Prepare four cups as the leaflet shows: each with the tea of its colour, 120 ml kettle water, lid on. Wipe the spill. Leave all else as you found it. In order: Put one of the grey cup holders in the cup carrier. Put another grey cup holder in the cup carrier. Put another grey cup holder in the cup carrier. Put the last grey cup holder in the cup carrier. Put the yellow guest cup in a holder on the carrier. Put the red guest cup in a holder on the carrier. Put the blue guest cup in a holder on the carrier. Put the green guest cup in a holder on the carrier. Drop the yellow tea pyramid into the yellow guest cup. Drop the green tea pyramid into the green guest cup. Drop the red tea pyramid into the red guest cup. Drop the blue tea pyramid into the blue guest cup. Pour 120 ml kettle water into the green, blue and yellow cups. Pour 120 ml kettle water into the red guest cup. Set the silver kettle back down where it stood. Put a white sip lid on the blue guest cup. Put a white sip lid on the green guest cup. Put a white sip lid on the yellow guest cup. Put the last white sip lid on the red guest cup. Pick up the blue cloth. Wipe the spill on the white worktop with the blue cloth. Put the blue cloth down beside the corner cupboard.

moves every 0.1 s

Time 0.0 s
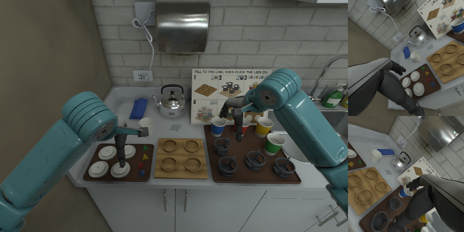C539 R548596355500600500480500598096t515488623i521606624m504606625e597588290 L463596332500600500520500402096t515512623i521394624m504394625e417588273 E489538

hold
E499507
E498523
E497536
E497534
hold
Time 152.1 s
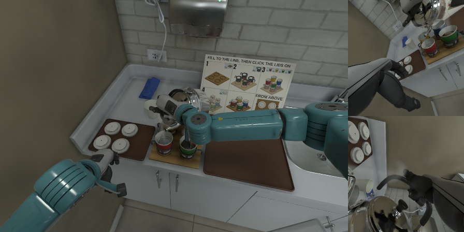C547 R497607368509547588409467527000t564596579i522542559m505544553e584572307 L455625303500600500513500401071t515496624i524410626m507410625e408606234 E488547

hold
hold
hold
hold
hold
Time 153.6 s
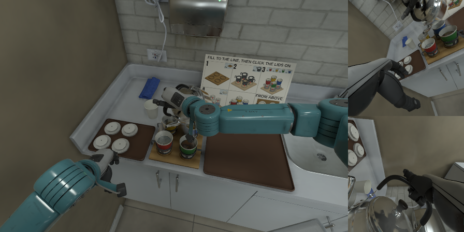C547 R502603370505557582415458534000t564596579i522542559m505544553e590569307 L455624303500600500513500401071t515496624i524410626m507410625e408606234 E488547

R519495502494512508500e508500496
R520496501495513508500e508502495
R521496500495513508500e506502495
R522495501496514509500e506502495
R522496500497514509500e507503495
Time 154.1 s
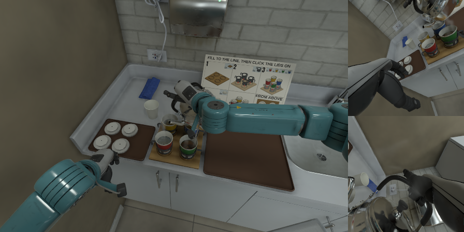C547 R513602371512566574434450556000t564596579i522542559m505544553e594570304 L455625303500600500513500401071t515496624i524410626m507410625e408606234 E488547

R522497499497514509500e506503495
R523497499497514509500e507503494
R525497497497514509500e509502493
R527498495498514509500e511502492
R528498494498514509500e512502491
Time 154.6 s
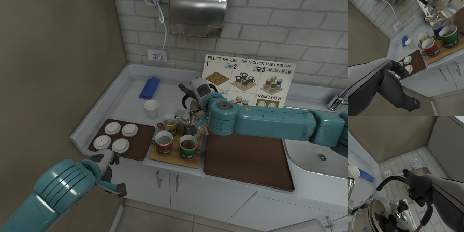C547 R526601370518572567459443572000t564596579i522542558m505544553e598572300 L455625303500600500513500401071t515496624i524410626m507410625e408606234 E488547

R528499494499513510500e512502491
R528499494500513510500e512501491
R529499493500514510500
R529499492501514509500
R529500490501514509500
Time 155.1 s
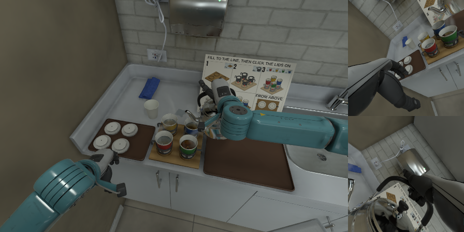C547 R540601367519576563486439578000t564596579i522542558m505544553e605572295 L455624303500600500513500401071t515496624i524410626m507410625e408606234 E488547

R530500488501514510500
R530501486501514510500
R530502484502514510500
R530502484503514509500
R527502485503512508500e512496489
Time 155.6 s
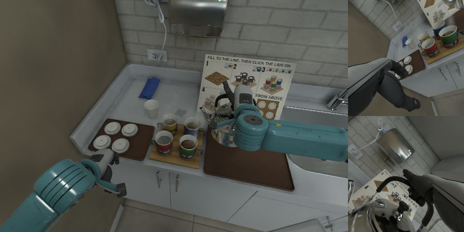C547 R556602360520577560517437575000t565596579i522542558m505544553e612573287 L455625303500600500513500401071t515496624i524410626m507410625e408606234 E488547

R524502487503511507500e510495491
R519501490503509506500
R513501492502506504500
R506500496501503502500
hold
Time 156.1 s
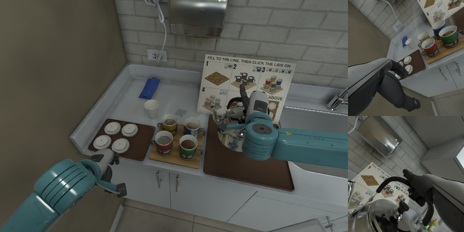C547 R566603355522576561535435568000t565595579i522542558m505544553e615572284 L455625303500600500513500401071t515496624i524410626m507410625e408606234 E488547

R500499500
hold
hold
R500499499499501501500 B503500504
B511499515
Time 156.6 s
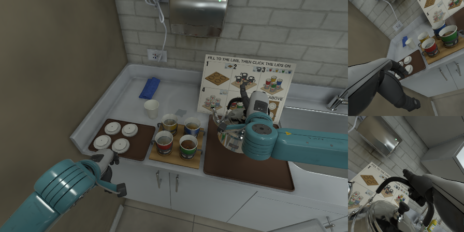C547 R566603355522576561536436568000t565595579i522542558m505544553e615572284 L454625303500600500513500401071t515496624i524410626m507410625e407606234 E488547

R499499501 B522497531
B533496546
B542496558
B547497565
B549497569
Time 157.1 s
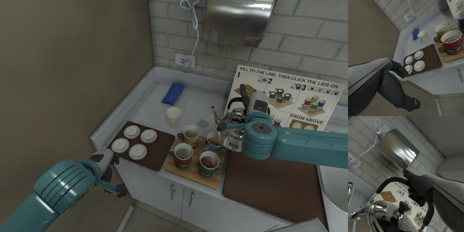C547 R566603355522576561536436568000t565595580i522542558m505544553e615572284 L454625303500600500513500401071t515496624i524410626m507410625e407606234 E488547

B549497568
B545497563
B538497554
B529497542
B519498527
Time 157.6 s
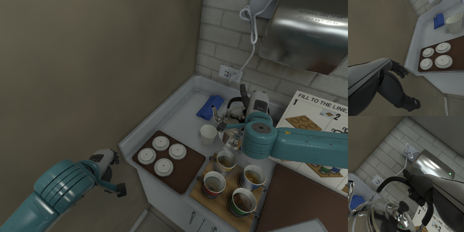C548 R566603354522577560536436568000t565595580i522542558m505544553e615572283 L455625303500600500513500401071t515496624i524410626m507410625e408606233 E488547

R500498497500499501500 B508499511
hold
hold
hold
R500499500500500500500
